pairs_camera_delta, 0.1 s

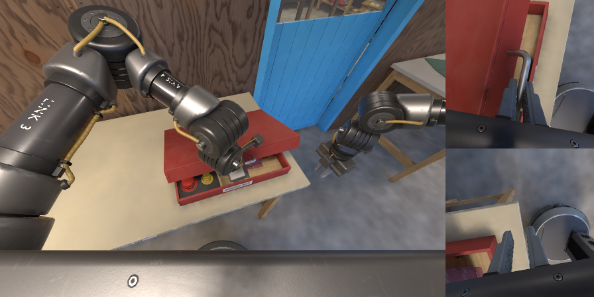R 370 86 623, 0 59 81, 36 76 -55, 20. L 63 53 550, 32 20 92, 30 91 -30, 10. Base. Head 0 54. Camera 682, 0 -59 -81

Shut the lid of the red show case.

R: position x=+0 y=+0 z=+1 rotation rx=+0.0 ry=+0.0 rz=+0.0 | L: position x=+5 y=+37 z=+25 rotation rx=-2.5 ry=+0.7 rz=+0.1 grip=-3 | base forward=+0 left=+0 turn_left=+0.0
